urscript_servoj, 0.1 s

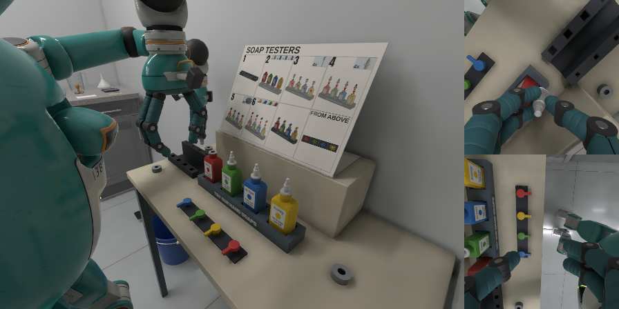R joints 122 67 -86 132 -63 79 70, 294 -122 275, -1 0 -100, -96 -29 1, 49, tips 0 -33 145, 12 32 147, -12 32 146. L joints 98 58 -81 107 -81 83 121, 436 135 183, 0 0 -100, 62 79 0, 3, tips 0 11 146, 12 -9 147, -12 -10 147. Torso joints 480. Base. Camera 205 -490 427, 43 78 -44, 87 -48 0
servoj([2.1266, 1.1676, -1.5028, 2.3015, -1.0977, 1.3752, 1.2162]) # right
rq_move(157) # right
set_thumb([0.000, -0.033, 0.145]) # right
set_index([0.012, 0.032, 0.147]) # right
set_middle([-0.012, 0.032, 0.146]) # right
servoj([1.7179, 1.0093, -1.4066, 1.8674, -1.4186, 1.4459, 2.1168]) # left
rq_move(248) # left
set_thumb([0.000, 0.011, 0.146]) # left
set_index([0.012, -0.009, 0.147]) # left
set_middle([-0.012, -0.010, 0.147]) # left
set_torso([0.480])
set_base([0.000, 0.000, 0.0000])

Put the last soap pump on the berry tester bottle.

servoj([2.1267, 1.1671, -1.5025, 2.3016, -1.0975, 1.3745, 1.2170]) # right
rq_move(156) # right
set_thumb([0.000, -0.033, 0.146]) # right
servoj([1.7543, 0.8893, -1.3957, 1.7667, -1.4067, 1.4693, 2.1435]) # left
rq_move(255) # left
set_thumb([0.000, 0.007, 0.144]) # left
set_index([0.012, -0.005, 0.145]) # left
set_middle([-0.012, -0.007, 0.146]) # left
set_base([0.000, 0.000, -0.0002])
